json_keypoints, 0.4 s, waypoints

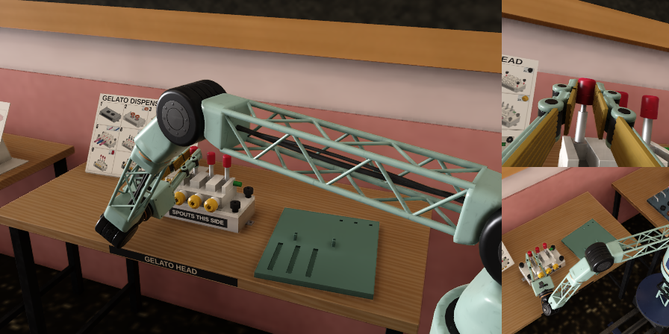R 875 -538 188, -18 -94 30, -98 19 -1, 23. Base. Camera 206 712 765, 32 -86 -40, -93 -36 2
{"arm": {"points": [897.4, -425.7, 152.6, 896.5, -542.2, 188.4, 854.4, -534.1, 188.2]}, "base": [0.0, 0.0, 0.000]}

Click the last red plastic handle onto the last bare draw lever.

{"arm": {"points": [900.5, -425.9, 150.2, 895.3, -541.7, 185.6, 862.4, -535.4, 185.3]}, "base": [0.0, -0.1, 0.000]}
